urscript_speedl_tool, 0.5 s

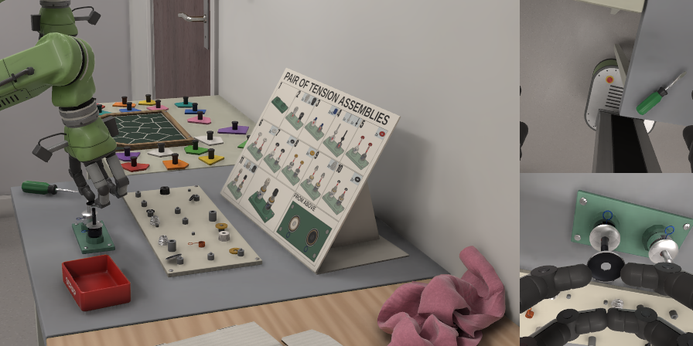R -251 510 1335, 20 97 14, -57 0 82, 19, tips 18 -17 131, 18 18 131, -18 6 130, -18 -6 130. L -401 386 1689, 0 100 0, 48 0 -88, 126, tips 18 74 147, 18 -74 147, -18 -74 147, -18 74 147. Base. Camera 587, 1 32 95, 100 -2 0

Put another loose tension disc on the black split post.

speedl(in_tool([0.002, -0.002, 0.002, 0.00, -0.01, 0.01]), a=5) # right
rq_move(246) # right
set_thumb([0.000, 0.000, 0.000]) # right
set_index([0.000, 0.000, 0.002]) # right
set_middle([0.000, 0.002, 0.002]) # right
set_ring([0.000, -0.002, 0.002]) # right
speedl(in_tool([0.000, 0.000, 0.000, 0.00, 0.00, 0.00]), a=5) # left
rq_move(0) # left
set_thumb([0.000, 0.000, 0.000]) # left
set_index([0.000, 0.000, 0.000]) # left
set_middle([0.000, 0.000, 0.000]) # left
set_ring([0.000, 0.000, 0.000]) # left
set_base([0.000, 0.000, 0.000])
